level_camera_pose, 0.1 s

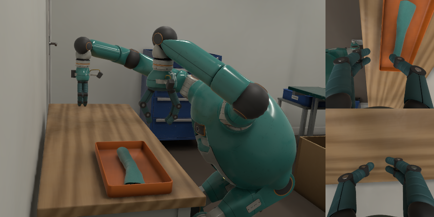R -321 329 1479, 0 100 1, 25 1 -97, 25, tips 0 -22 145, 12 21 147, -12 20 147. L 7 266 1032, 0 100 1, -96 0 -28, 43, tips 0 30 145, 12 -29 147, -12 -29 147. Base. Camera 422, 1 22 97, 100 -7 0
R420582620500600501525501403025t500500500i500500500m500500500 L502567508500600501404500472043t500500500i500500500m500500500 B500500500

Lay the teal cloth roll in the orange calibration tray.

done
